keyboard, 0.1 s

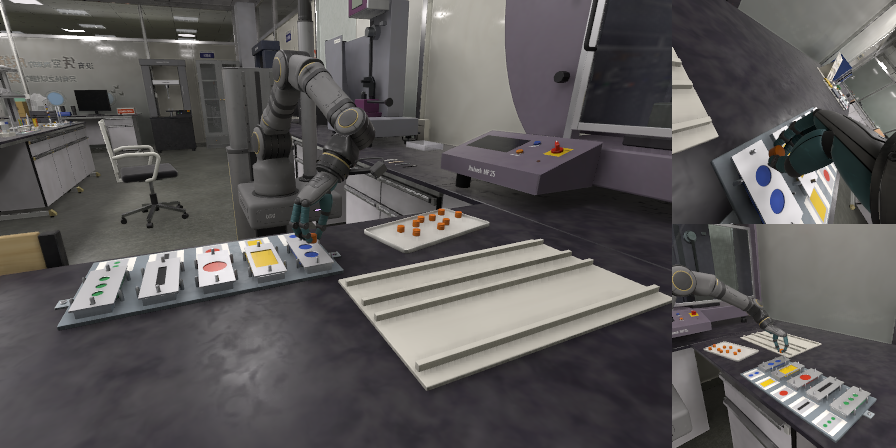R -45 241 594, -6 100 -4, -74 -7 -66, 10, tips 13 28 104, 18 51 105, 3 50 104. Base. Camera 1112, 0 35 94, 100 1 0

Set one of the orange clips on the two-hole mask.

> d1 f3 x10 middle 0 -1 0
